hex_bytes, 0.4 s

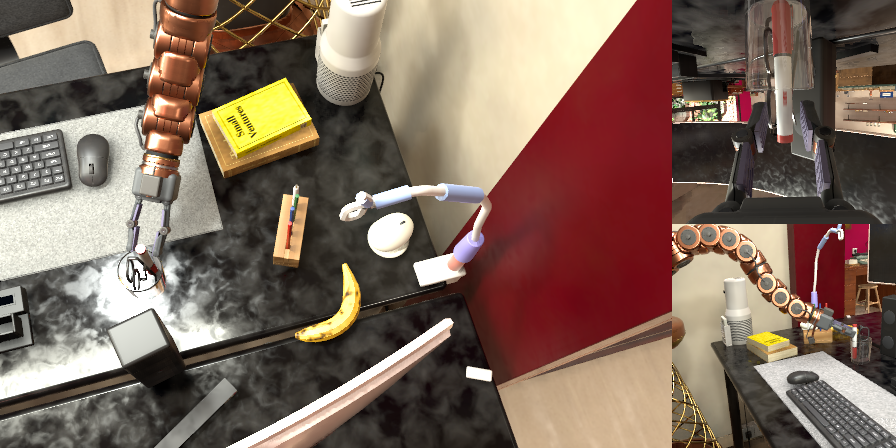R -227 1188 396, -17 44 -88, 98 0 -18, 33. Camera 1309, 9 93 35, 100 -9 0

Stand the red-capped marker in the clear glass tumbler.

7847FF560800800800A81
